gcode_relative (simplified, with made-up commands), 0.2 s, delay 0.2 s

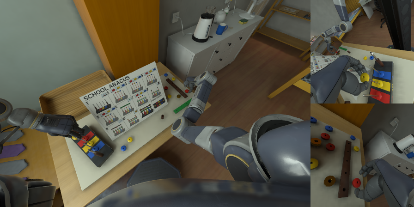R 580 -354 49, 0 0 -100, 100 -1 0, 42, tips 15 19 124, 24 75 126, 6 75 126, -10 40 66, -22 39 60. L 317 303 193, 0 0 -100, 15 99 0, 22, tips 15 -29 124, 24 -65 125, 7 -65 125, -10 -43 56, -22 -41 51. Base. Head -11 57. Camera 101 -13 689, 53 -11 -84, -20 -98 0

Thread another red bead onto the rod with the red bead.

T2 G91 G1 X0.1 Y0.1 Z-25.8 A0.0 B0.0 C0.0 S7.2
